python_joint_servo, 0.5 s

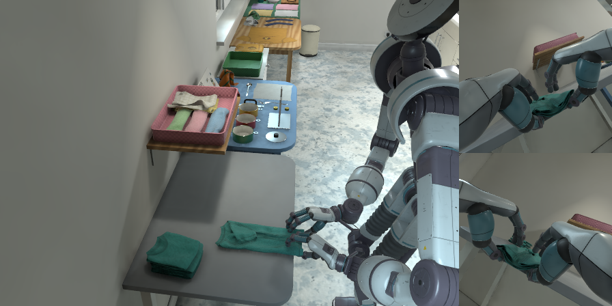R joints 5 23 -64 105 -97 -45 108, 378 138 758, 73 34 -60, 58 15 80, 42, tips 22 27 153, 30 89 154, 6 90 154. L joints 19 64 -80 111 -98 -63 143, 375 220 758, 73 -33 -60, -59 14 -80, 42, tips 21 -27 153, 30 -89 154, 6 -90 154. Torso joints 537. Base. Camera 456 1285 1892, 13 -82 -56, -99 -15 -1
right.servo_j([0.091, 0.397, -1.111, 1.841, -1.697, -0.785, 1.885])
right.gripper.move(0.042)
right.move_thumb(0.022, 0.027, 0.153)
right.move_index(0.030, 0.089, 0.154)
right.move_middle(0.006, 0.090, 0.154)
left.servo_j([0.327, 1.120, -1.404, 1.943, -1.716, -1.105, 2.489])
left.gripper.move(0.042)
left.move_thumb(0.021, -0.027, 0.153)
left.move_index(0.030, -0.089, 0.154)
left.move_middle(0.006, -0.090, 0.154)
torso.move(0.537)
base.move(0.000, 0.000, 0.000)

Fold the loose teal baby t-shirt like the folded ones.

right.servo_j([0.087, 0.400, -1.114, 1.843, -1.702, -0.789, 1.887])
right.gripper.move(0.029)
right.move_thumb(0.021, 0.034, 0.153)
right.move_index(0.030, 0.083, 0.154)
right.move_middle(0.006, 0.082, 0.154)
left.servo_j([0.320, 1.122, -1.406, 1.945, -1.721, -1.112, 2.489])
left.gripper.move(0.030)
left.move_thumb(0.021, -0.033, 0.153)
left.move_index(0.030, -0.082, 0.154)
left.move_middle(0.006, -0.083, 0.154)
